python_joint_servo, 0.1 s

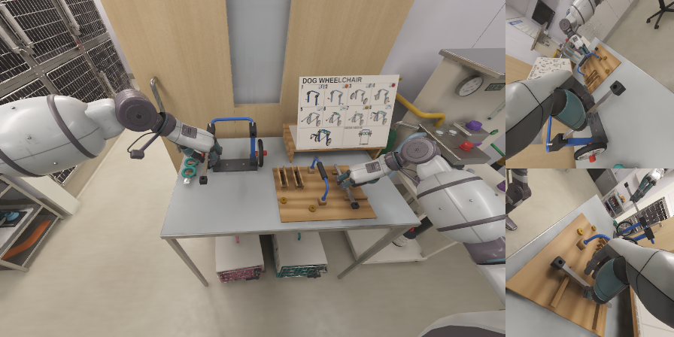R joints 17 49 1 102 84 -82 -85, 573 -419 939, 33 0 -94, 1 100 0, 28, tips 22 34 153, 34 82 154, 9 82 154. L joints 84 60 -79 119 89 -50 -41, 589 131 1094, 33 -1 -94, 1 100 -1, 7, tips 22 -44 153, 34 -71 154, 9 -71 154. Torso joints 557. Head -3 47. Camera 123 -4 1537, 68 -3 -73, -5 -100 0
right.servo_j([0.288, 0.851, 0.014, 1.777, 1.473, -1.427, -1.490])
right.gripper.move(0.028)
right.move_thumb(0.022, 0.034, 0.153)
right.move_index(0.034, 0.082, 0.154)
right.move_middle(0.009, 0.082, 0.154)
left.servo_j([1.468, 1.046, -1.385, 2.081, 1.561, -0.875, -0.716])
left.gripper.move(0.007)
left.move_thumb(0.022, -0.044, 0.153)
left.move_index(0.034, -0.071, 0.154)
left.move_middle(0.009, -0.071, 0.154)
torso.move(0.557)
head.move(-0.051, 0.820)

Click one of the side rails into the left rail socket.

right.move_thumb(0.021, 0.034, 0.154)
left.servo_j([1.467, 1.042, -1.380, 2.064, 1.578, -0.876, -0.747])
left.gripper.move(0.000)
left.move_thumb(0.024, -0.062, 0.147)
left.move_index(0.032, -0.063, 0.151)
left.move_middle(0.008, -0.063, 0.151)
